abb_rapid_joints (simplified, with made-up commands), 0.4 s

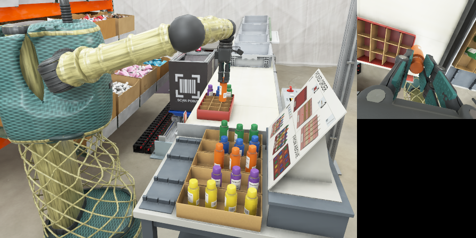R joints 108 20 78 92 -72 -84 86, 742 75 243, -1 0 -100, -27 -96 0, 23. Torso joints 569. Base. Camera 522 -1269 631, -1 91 -41, 100 0 -2
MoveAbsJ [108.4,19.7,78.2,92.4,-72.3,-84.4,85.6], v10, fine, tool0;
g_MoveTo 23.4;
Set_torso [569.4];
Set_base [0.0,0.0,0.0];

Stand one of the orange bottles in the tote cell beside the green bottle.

MoveAbsJ [106.3,8.5,78.6,80.1,-72.3,-84.1,84.7], v300, fine, tool0;
g_MoveTo 0.3;
Set_torso [568.4];
